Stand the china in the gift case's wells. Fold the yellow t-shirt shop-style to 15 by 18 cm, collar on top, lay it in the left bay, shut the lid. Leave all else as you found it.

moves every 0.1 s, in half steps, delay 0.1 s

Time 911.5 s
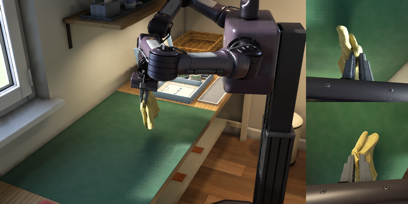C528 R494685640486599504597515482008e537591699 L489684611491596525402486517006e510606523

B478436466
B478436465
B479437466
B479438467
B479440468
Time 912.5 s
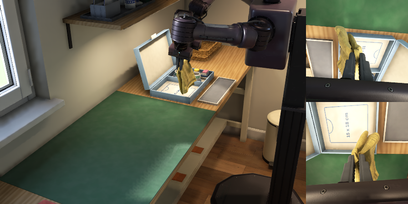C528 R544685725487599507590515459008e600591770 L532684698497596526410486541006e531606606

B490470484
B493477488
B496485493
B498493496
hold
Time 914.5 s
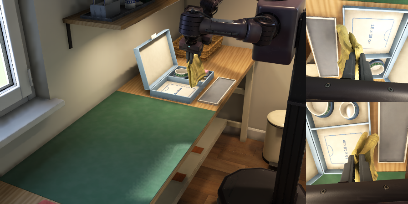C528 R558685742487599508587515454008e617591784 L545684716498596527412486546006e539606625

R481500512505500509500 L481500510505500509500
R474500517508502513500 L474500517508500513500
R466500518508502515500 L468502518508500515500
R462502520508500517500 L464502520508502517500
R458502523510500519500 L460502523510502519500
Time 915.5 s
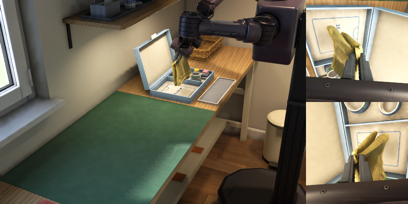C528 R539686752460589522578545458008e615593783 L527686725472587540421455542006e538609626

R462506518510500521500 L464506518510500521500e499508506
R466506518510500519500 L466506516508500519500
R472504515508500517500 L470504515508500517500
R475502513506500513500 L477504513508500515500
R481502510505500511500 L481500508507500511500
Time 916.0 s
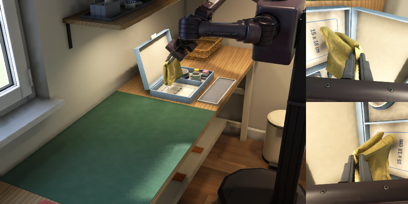C528 R529688757445578529569562462008e613596783 L516689730457577547430438537006e538611626

R489502505505500508500 L489500505505500508500
R494500503503500506500 L494500503503500506500
R498498500
L502498500
L502498500
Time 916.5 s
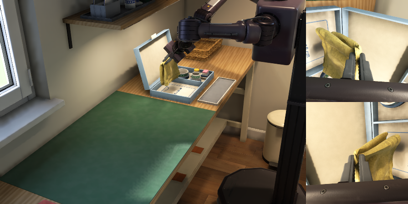C528 R525689758440574532565568464008e612598782 L513689732452572550435432534006e538613626

hold
hold
hold
L504498500
L504498502
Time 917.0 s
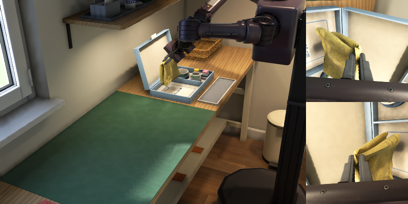C528 R525689758440574532565567464008e612598782 L513689732452572550435432534006e538613626

hold
hold
hold
hold
hold
hold
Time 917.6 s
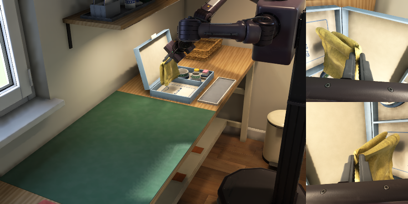C528 R525689758440574532565567464008e612598782 L513689732452572550435433534006e538613626

R500500500500500502500 L500500500500500502500
R498502502502500504500 L498502502502500504500
R496506504503500506500 L494506503503500506500
R492508505503500508500 L491508505503500508500
R489512507505500509500 L489510507505500509500
R485514510505500511500 L485514508507500511500
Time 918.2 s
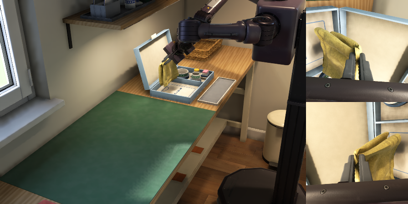C528 R524691759438571533562570465008e612599782 L511691733449569551437430534006e538614626

R483514510505500511500 L483514510508500513500
R481512510508500513500 L481512510506500513500
R483510510508500513500e492524499 L483510508506500513500
R487510510505500509500e496528504 L485510506505500511500
R489506507503500508500 L489506505505500509500
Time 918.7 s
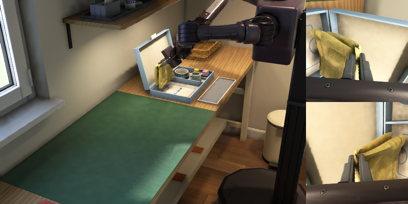C528 R519695762430562537554579470008e609604782 L506695736442560555446421529006e538618628

R492504505503500508500 L491502505505500508500
R494500503503500506500 L494500503
R496500500 L498500500
L500500500500500502500
hold
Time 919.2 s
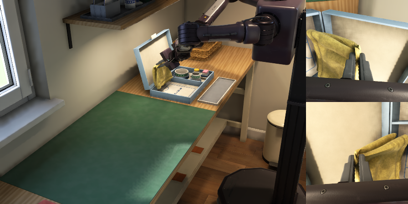C528 R516696764427557538549582472008e609607782 L503696737439556556450418527006e538619629

hold
hold
hold
hold
hold
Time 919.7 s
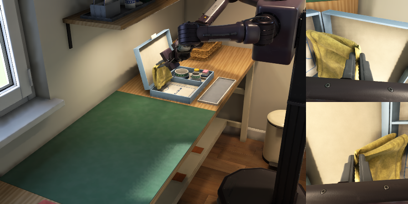C528 R516696764427557538550582472008e609607782 L503696737439555556450417527006e538619629

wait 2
R504502500 L504502500
R506506497e500516504 L506506497
R508512497e503524508 L508512497
R510516497e501524506 L509516495
R512522497e498522502 L511522495500500500500
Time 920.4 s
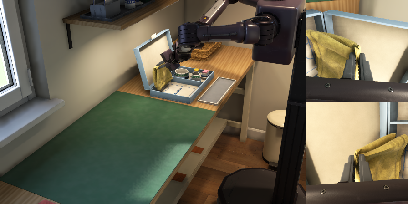C528 R516698763427557538550582472008e609609783 L504698737439555556450417527006e538620629

R513526492e496518496 L513526492500500498500
R517528492500500498500 L515526492e501510510
R519526490 L519526490498500498500e501510508
R521522490498500498500 L521524490498500498500e500512504
R523524489498500496500 L523524489500500498500e501510506
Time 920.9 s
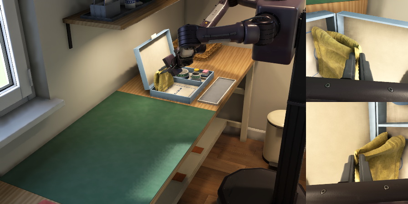C528 R520705762428558538550582472008e609613783 L507705735439557556449418527006e538622630

R523522489 L523522489500500498500
R523522489500500498500 L525522489498500496500
R525522489498500496500 L525522487498500496500
R527522489498500496500 L525520487498500496500
R525520487500500496500 L525520489
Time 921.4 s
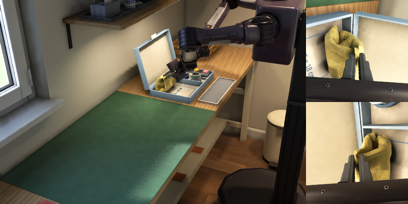C528 R526712759430561537553579470008e609617783 L513712733441559555447420529006e538625630

R523520489500500496500 L523520489500500498500
R521518490 L521518490500500496500
R519514492498500498500 L519514490
R513508492 L513508492
R509504495 L508506495498500500500
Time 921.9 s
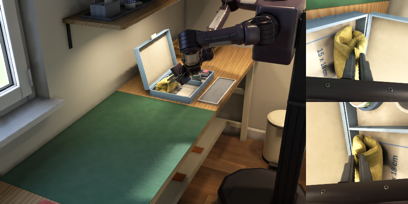C528 R532717756432563536555577469008e609620784 L519717730443562554444422529006e538627630

R506502497
L502498500500500500500
L502498500
hold
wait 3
R504500498 L506500497
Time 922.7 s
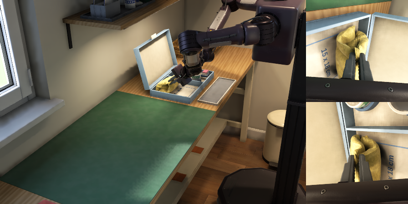C528 R533718756432564536555577469008e610621784 L520718729443562554444423530006e538628630

R508502495500500498500 L509502495
R515504492 L513504492500500498500
R521506492498500498500e498502498 L519506492e502502502
R525510489498500496500e498502498 L525508489498500496500e500500504
R527510487 L527510487498500496500
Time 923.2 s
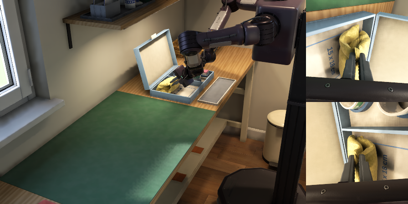C528 R536720754433565535557576468008e610621784 L523720728444563554443424530006e538628629

R527512487500500496500 L527512487498500496500
R527512487498500496500 L529514487498500496500
R527510487498500496500 L527512487498500496500
R527510489 L525510487
R525510489500500496500 L525510487500500496500
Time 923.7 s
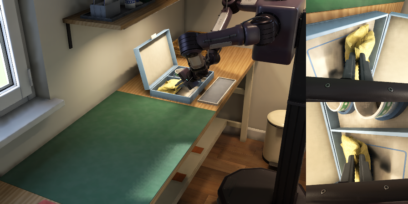C528 R543723751435568534560573467008e611624784 L530723725447566552440427532006e539630629

R525512487498500496500 L523512487
R523512487 L523512489498500498500
R521510490500500498500e496506496 L525510489498500498500
R521508490498500496500e498504496 L521508492498500496500
R519508492e500506498 L517508492e500500504
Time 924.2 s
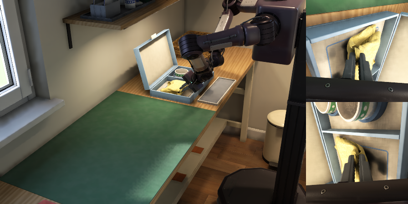C528 R549727748437570533562571466008e611626784 L536727722448569551438429533006e539632628

R513506494500502498500e498508498 L513506492
R510504497e496504498 L509502495
hold
R502498498
hold
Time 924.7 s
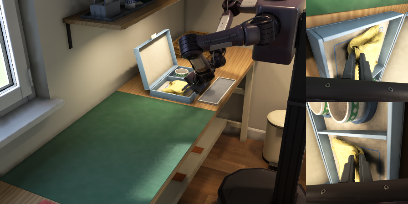C528 R551728747438571533562570465008e611628784 L538728721449569551437430533006e539632629

hold
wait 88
R502502500498500498500 L502502500500500498500
R504504498498500496500 L504506498500500496500
R506510497497500494500 L506510497497500494500
R508514497497500492500 L508514495495500492500
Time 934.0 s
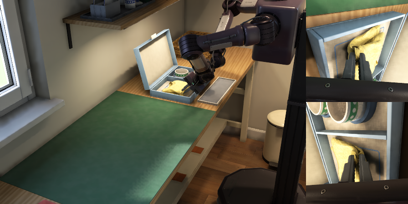C528 R551729747439572533563569465008e611628784 L538728721450570551436430533006e539632629

R508516497495500492500 L508516495495500491500
R508514495495500492500 L508516495495500491500
R508512497497500492500 L508512497495500492500
R506508497 L506506497
L504504498500500498500
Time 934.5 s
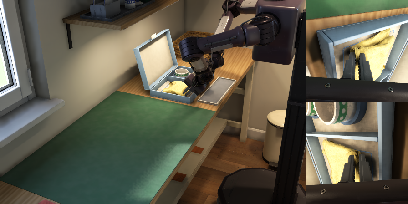C528 R553733746445578530568563462008e611629784 L540732720455576548431437536006e540635628

hold
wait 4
R500498500
hold
hold
hold
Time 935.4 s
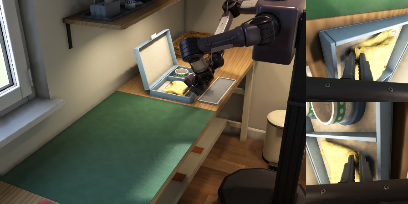C528 R553733746445578530568563462008e611630784 L540733720456576548431437536006e540635628

hold
hold
hold
hold
R502498500 L500498500
hold
hold
L502500500
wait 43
L502500500500500500510
R500498500500500498504 L500500500500500500503
R500498500500500498508 L500498500500500500510
R500498502
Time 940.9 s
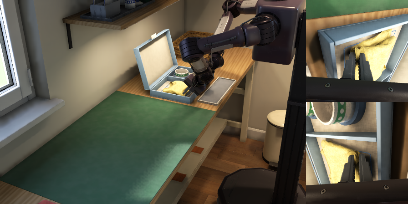C528 R553733746445578530569562462008e611630784 L540733720456576548431437536012e540635628

R498496502500500502515 L498496500500500500506
R498494500 L498494500
R500494500 L500494500500500500511
R504492498500500500503 L504492500
R508488495500500500504 L506488497
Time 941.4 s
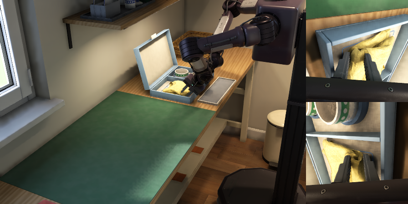C528 R552732746445578530568563462023e612629784 L539732720456576548431438536026e540635627

R509484495 L509484495
R513482494 L513482494
R515480492 L515480492
R515478492 L515478492500500500503
R517476492500500498500 L517478492
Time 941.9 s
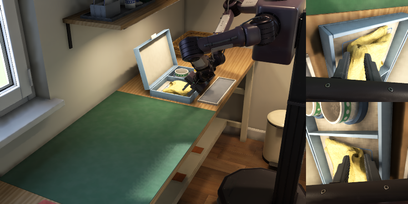C528 R554728745445578530568562462027e613628786 L542728719456576548431438536026e539633625

R519474492498500498504e502490504 L519474492500500498504e499488494
R521472490498500498500 L521470490498500496500
R523468489500500496505 L523468489497500494500
R523466487497500494500 L525468489497500494500
R523470487497500492500 L523470489497500494500
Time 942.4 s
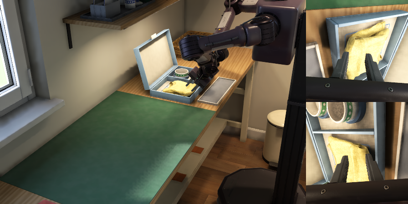C528 R559721743447580529570560462032e614627787 L547721716458578547429440537030e539631622

R519476492 L517476492498500496500
R511484495500500498500 L511484495498500498500
R506492497 L508492497498500498500
R504496498500500498500
hold
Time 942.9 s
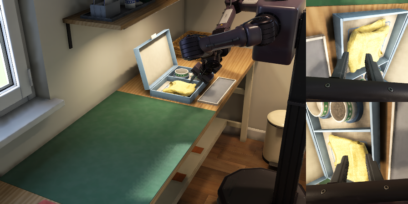C528 R563716741450582527572557461032e615625788 L550715715461580545427443538030e539631621

hold
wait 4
R504500498
hold
R502498498
hold
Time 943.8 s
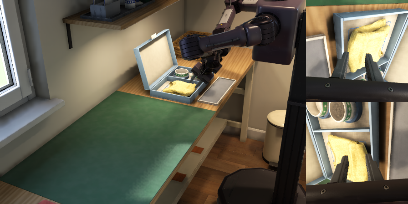C528 R564716741450583527573556461032e614625788 L551715715461580545427443538030e539631621

R500498500498502500500 L500498498
R498498498498504500500 L498498496500500498500
R494498499496508500503 L495498494
R488500497492514501500 L487498489500500496500
R481500496488518501505 L482498486501498492500
R475498495484524502500 L476496483501498490500
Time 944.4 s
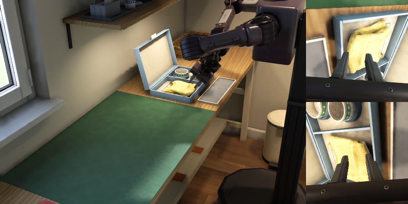C528 R562716741452583527570555454032e614626787 L549715713463581545426445539030e539630618

R469498495484528502508e489504491 L474496481499500490497
R469498495482528502500e491502489 L472498481499500488500
R469498495482528502500 L471498479501498488495
R470498497482530500500 L471496479501498488500
R469498495482530502505 L472496481499500488500
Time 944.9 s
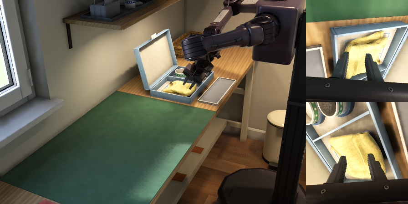C528 R553716739458587525554547430040e612627785 L541715708471585544420453537030e541627609

R469498493482528502500 L474496481499500488500e504486483
R469498495482528502500 L474496481499498490497e502484484
R469498495482528502500 L472496481501498490500
R469498495482528502504 L474498481501498488500
R469500495482530502500 L474498481499500488500
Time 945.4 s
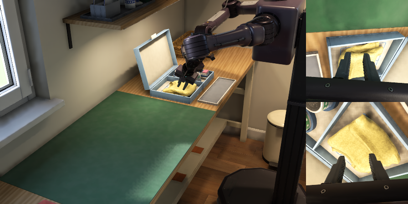C528 R544715738463591521531533411045e610630782 L533714703480588544415462537022e543623603

R467502496482530502500 L472498485499500488497
R467506494484528502500 L469502491501500488500
R467510494484530500500 L467504496501502488500
R465512494484530500500 L466506498501502488500
R467516494484530502500 L466506502503502488497
